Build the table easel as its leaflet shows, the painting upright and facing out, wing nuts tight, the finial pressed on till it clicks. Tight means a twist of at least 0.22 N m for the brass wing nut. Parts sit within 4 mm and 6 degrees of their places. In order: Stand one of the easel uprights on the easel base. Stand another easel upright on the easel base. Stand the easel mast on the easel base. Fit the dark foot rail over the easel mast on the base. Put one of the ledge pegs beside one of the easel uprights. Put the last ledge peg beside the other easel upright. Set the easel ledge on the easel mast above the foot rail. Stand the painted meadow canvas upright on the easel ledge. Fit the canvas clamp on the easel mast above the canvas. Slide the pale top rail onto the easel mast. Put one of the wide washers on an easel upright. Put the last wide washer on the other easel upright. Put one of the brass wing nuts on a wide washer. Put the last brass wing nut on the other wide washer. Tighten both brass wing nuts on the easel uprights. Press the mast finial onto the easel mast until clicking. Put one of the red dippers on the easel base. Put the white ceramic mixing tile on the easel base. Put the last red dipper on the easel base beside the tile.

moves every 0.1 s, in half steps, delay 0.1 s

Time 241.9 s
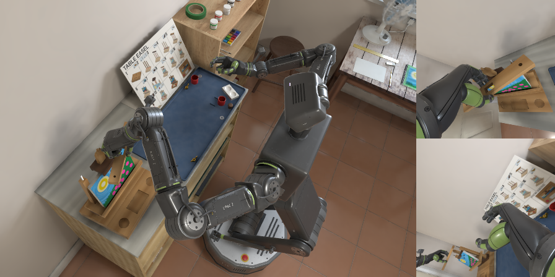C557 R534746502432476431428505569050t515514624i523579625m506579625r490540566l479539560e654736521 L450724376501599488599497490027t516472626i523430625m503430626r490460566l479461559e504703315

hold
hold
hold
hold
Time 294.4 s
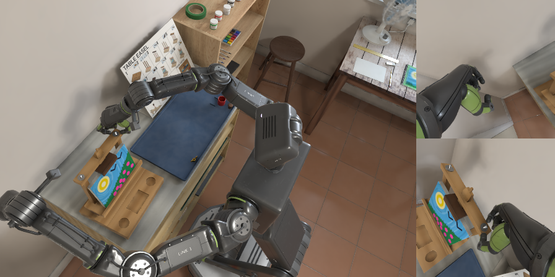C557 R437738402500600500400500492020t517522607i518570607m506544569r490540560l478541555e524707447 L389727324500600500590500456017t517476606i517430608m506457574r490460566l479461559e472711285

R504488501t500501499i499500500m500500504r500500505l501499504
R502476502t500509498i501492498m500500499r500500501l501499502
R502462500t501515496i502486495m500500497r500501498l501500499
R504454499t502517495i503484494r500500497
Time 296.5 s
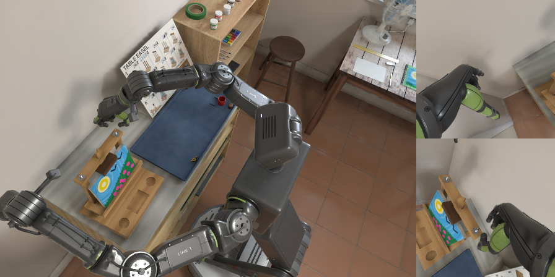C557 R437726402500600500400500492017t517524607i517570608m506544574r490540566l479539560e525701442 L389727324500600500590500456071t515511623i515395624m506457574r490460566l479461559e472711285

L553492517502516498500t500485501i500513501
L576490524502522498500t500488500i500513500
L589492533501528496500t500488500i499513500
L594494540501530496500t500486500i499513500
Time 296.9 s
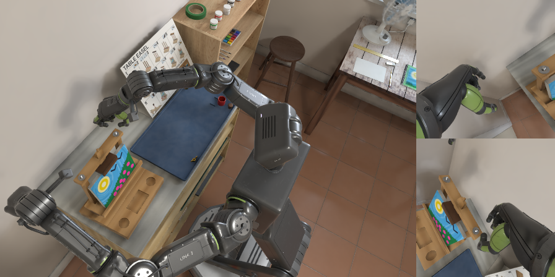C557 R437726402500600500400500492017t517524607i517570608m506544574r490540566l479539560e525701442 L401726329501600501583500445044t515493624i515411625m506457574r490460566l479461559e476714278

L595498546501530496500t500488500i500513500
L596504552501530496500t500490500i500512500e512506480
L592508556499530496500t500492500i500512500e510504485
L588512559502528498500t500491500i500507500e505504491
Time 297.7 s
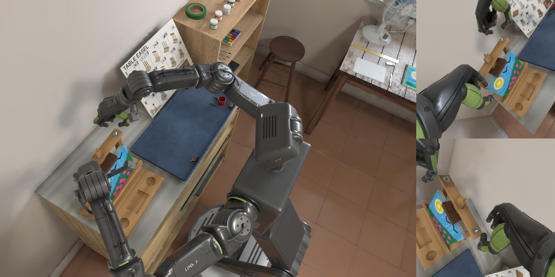C557 R437726402500600500400500492017t517524607i517570608m506544574r490540566l479539560e525701442 L439731353505600501553498415014t515473625i515433625m506457574r490460566l479461559e478717274

L571536567502520500500t501491498i501508498m500500499r500500499
L570540569500518500500t499502501i499497501m500500501r500500501e486496520
L565542568500516500500r500500501e485492524
L565546568502516500500i499496501r500500501
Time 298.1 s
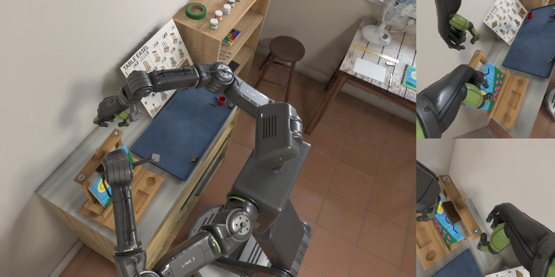C557 R437726402500600500400500492017t517524607i517570608m506544574r490540566l479539560e525701442 L454739369505600500540498408007t515469624i515438625m506457574r490460566l479461559e475716278

L563552568502516500500r500500499
L561554567502514500500r500500499
L561558565502512500500
L558560561500512502500e476500550
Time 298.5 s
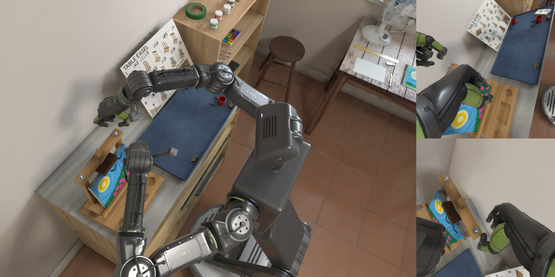C557 R437726402500600500400500492017t517524607i517570608m506544574r490540566l479539560e525701442 L467751384505600500530499404011t515472625i515435625m506456575r490460566l479461559e469717288

L558562559500512502500e477498553
L558562557502510502500
L558564557502510502500
L558566555500510502500
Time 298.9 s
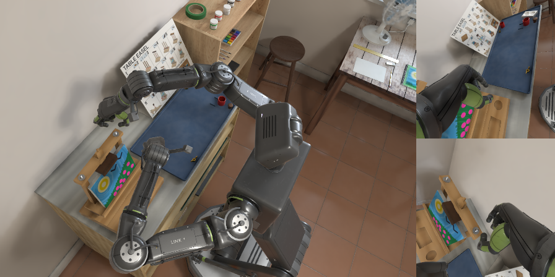C557 R437726402500600500400500492017t517524607i517570608m506544574r490540566l479539560e525701442 L479766397504600500521499402011t515472625i515435625m506456575r490460566l479461559e464718302

L557570551500510502500
L557570549502508502500
L559572547503508504500
L558570543503508504500e494542575
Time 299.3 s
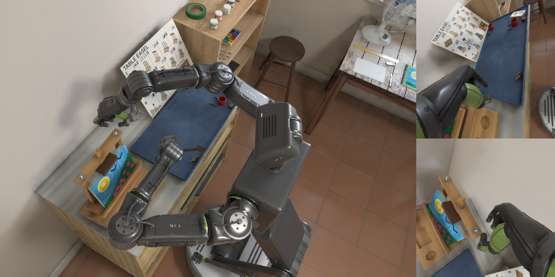C557 R437726402500600500400500492017t517524607i517570608m506544574r490540566l479539560e525701442 L491782409502600500514499401011t515472625i515435625m506456575r490460566l479461559e460725319

L554568541500508502500e497542571
L547560534500506502500e502542562
L540550527502506502500
L531538518
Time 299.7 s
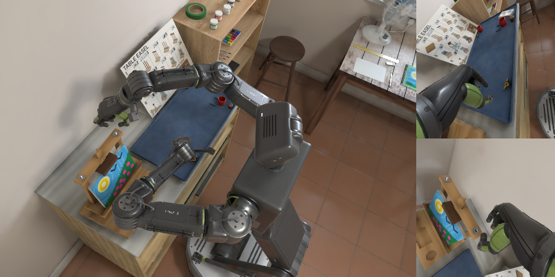C557 R437726402500600500400500492017t517524607i517570608m506544574r490540566l479539560e524701441 L502797417501600500509500400011t515472625i515435625m506456575r490460566l479461559e460735333

L522520513500502502500
L511510507
L504502501
hold
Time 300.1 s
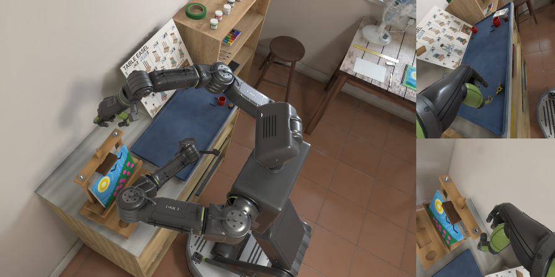C557 R437726402500600500400500492017t517524607i517570608m506544574r490540566l479539560e525701441 L505802420500600500507500400011t515472625i515435625m506456575r490460566l479461559e461737337

hold
hold
L508512503
L515524508
L517528508
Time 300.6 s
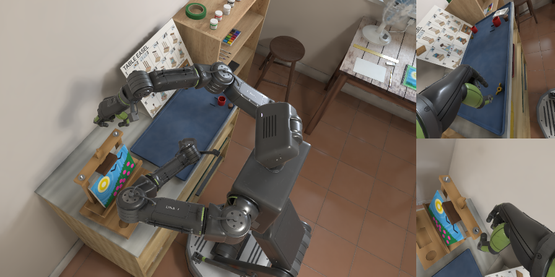C557 R437726402500600500400500492017t517524607i517570608m506544574r490540566l479539560e525701441 L506804420500600500507500400011t515472625i515435625m506456575r490460566l479461559e461740338

L517524508
L513518506502498500500
L509512505
L506506501
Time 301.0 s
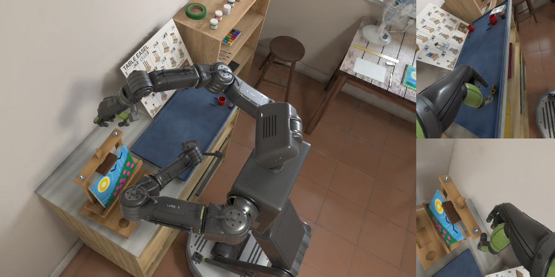C557 R437726402500600500400500492017t517524607i517570608m506544574r490540566l479539560e525701441 L509809422500600500508500400011t515472625i515435625m506456575r490460566l479461559e462745340

hold
hold
hold
hold
L502506500
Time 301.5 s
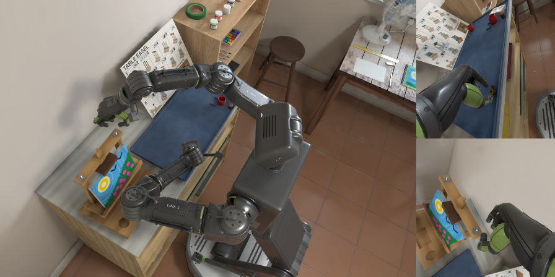C557 R437726402500600500400500492017t517524607i517570608m506544574r490540566l479539560e525701441 L509809422500600501508501400011t515472625i515435625m506456575r490460566l479461559e462745341

L502514500
L502516502498502502500
L502514502e503502508
Le500500502
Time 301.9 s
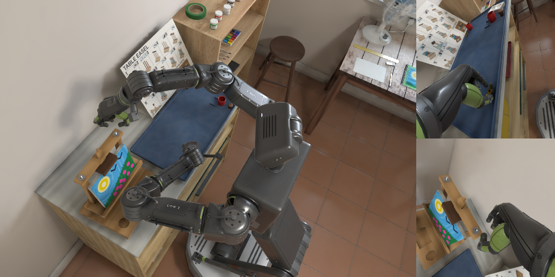C557 R437726402500600500400500492017t517524607i517570608m506544574r490540566l479539560e525701441 L509813422499600500507500400011t515472625i515435625m506456575r490460566l479461559e463747341

hold
hold
L502498500
Lt500493499i500504500
hold
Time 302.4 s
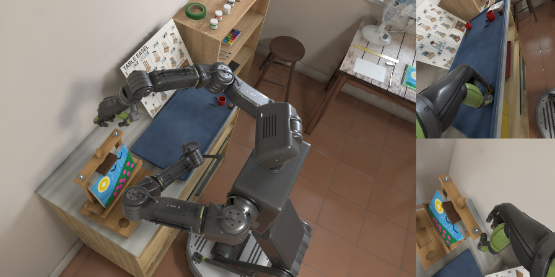C557 R437726402500600500400500492017t517524607i517570608m506544574r490540566l479539560e525701441 L509813422499600500507500400009t515470625i515436625m506456575r490460566l479461559e463747341

Lt500494500i500505500
Lt500496500i500505500
Lt501499499i501503499
Lt501495498i501506498m500500498r500500498l500500499
